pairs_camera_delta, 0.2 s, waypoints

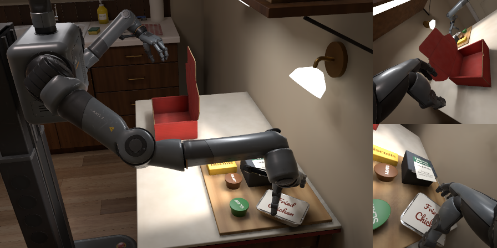R 283 215 1024, 6 84 53, 54 -48 70, 96, tips 17 -24 116, 30 117 117, 6 118 118, -19 118 114. L -135 -311 1651, 35 86 38, -72 -1 70, 62, tips 17 -8 124, 27 -86 125, 6 -86 125, -13 -40 67. Base. Camera 770, -3 -87 -49

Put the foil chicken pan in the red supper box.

R: position x=+1 y=+31 z=+18 rotation rx=-0.5 ry=+0.1 rz=-0.2 thumb thumb_x=+0 thumb_y=+0 thumb_z=+0 index index_x=+0 index_y=+0 index_z=+0 middle middle_x=+0 middle_y=-1 middle_z=+1 ring ring_x=+0 ring_y=-1 ring_z=+1 | L: position x=-1 y=+0 z=-1 grip=+1 thumb thumb_x=+0 thumb_y=+0 thumb_z=+0 index index_x=+0 index_y=+0 index_z=+0 middle middle_x=+0 middle_y=+0 middle_z=+0 ring ring_x=+0 ring_y=+0 ring_z=+0 | base forward=+0 left=+0 turn_left=+0.0
